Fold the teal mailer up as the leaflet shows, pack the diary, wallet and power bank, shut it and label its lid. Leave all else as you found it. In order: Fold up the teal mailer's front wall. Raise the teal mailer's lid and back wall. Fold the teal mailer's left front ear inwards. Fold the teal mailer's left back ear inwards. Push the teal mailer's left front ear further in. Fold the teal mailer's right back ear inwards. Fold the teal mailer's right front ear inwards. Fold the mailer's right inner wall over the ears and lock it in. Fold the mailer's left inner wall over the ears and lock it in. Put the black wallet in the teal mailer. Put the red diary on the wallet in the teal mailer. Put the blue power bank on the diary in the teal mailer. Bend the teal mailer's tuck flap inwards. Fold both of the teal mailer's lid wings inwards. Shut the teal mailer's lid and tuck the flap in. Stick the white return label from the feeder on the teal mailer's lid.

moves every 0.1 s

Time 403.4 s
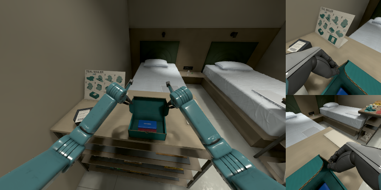C534 R540597367457576550590530531000t516538625i522551626m504552624e571591282 L478598375554576537579470447000t515464625i521452625m504451624e433589293 E504534

R487502496501517509500 L512501493499483491500e521507496
R486503495504516509500 L512502492501483490500
R487505492508513507500 L511505490506486491500
R488508488513509505500 L508507487511491492500i498515493m501508497
R490511485517505502500t505530487i498482492 L505510484516496493500
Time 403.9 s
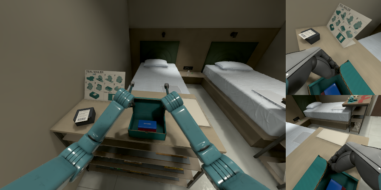C534 R536598365465567566592538510000t516536625i521550626m505553625e564596278 L481599371550567555587462467000t516466625i521452625m504450624e439596288 E504534

R492512484519501500500 L504511483519500495500
R493513483519498499500 L503512482520502496500
R493515483520497499500e517522467 L503514482520502496500e478523465
R493517484520497498500e518518467 L502516482520503496500
R494518484519497498500 L502518483519503497500
